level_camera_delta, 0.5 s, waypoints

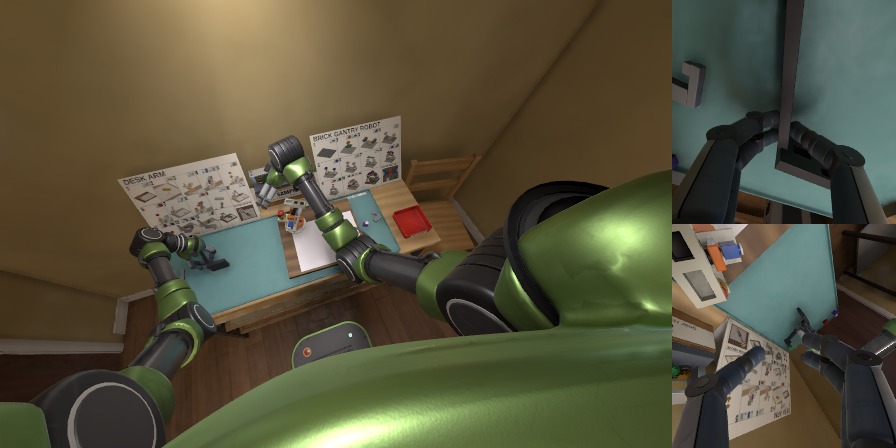R -242 633 458, -53 79 -31, -11 -42 -90, 41, tips 0 -30 145, 12 28 146, -12 28 147. L -513 854 312, 6 99 -12, 75 3 66, 7, tips 0 13 144, 12 -12 146, -12 -11 146. Base. Camera 890, 0 87 50, 100 0 0

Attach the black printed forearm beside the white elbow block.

R475536483500499500499t500500500i500499500m500499500 L536438510525522506493t500486494i500511495m500511495 B500500500
